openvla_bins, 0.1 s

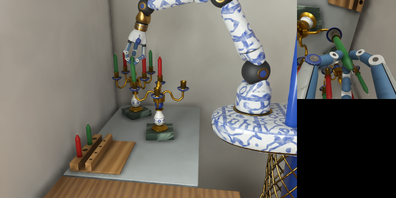R -75 -178 1280, -26 88 39, -85 -41 35, 16, tips 0 -16 145, 12 7 146, -16 9 146. Base. Camera 1395, -3 -95 -30

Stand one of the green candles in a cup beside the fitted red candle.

128 130 128 128 128 128 2 128 128 128 128 128 128 128 128 128 128 128 128
